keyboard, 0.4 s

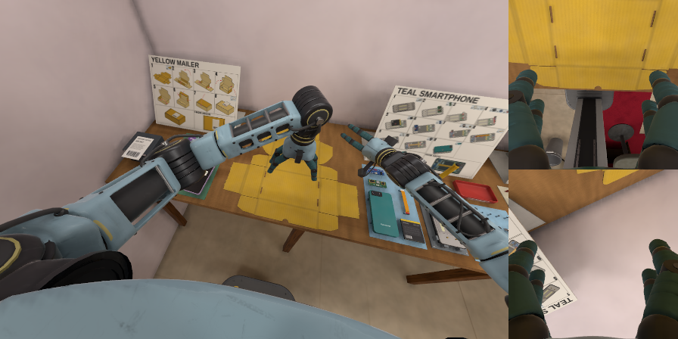R 383 481 459, 0 43 90, -89 -42 20, 112, tips 19 -66 131, 19 66 131, -19 66 131, -19 -66 131. L 119 466 324, 0 100 0, 98 0 -21, 112, tips 19 66 131, 19 -66 131, -19 -66 131, -19 66 131. Base. Head 12 55. Camera 649, 0 82 57, 100 0 0

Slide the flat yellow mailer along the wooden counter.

R> a11 f27 s21 k22 q8
